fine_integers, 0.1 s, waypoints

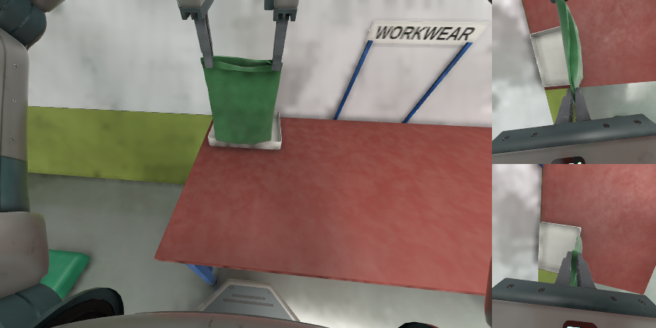R 684 -36 367, 19 0 -98, -98 1 -19, 12. L 688 165 367, 20 0 -98, -98 1 -20, 7. Base. Head 5 47. Camera 135 7 520, 68 6 -73, 8 -100 0
68381,-3572,36749,-21038,21354,-2110,1211,68759,16471,36744,-21020,21288,-2056,697,0,0,0,847,8189

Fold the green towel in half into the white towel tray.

67656,-3651,34337,-20999,21287,-2137,671,68045,16387,34382,-21015,21254,-2115,473,-46,1,1,739,8171
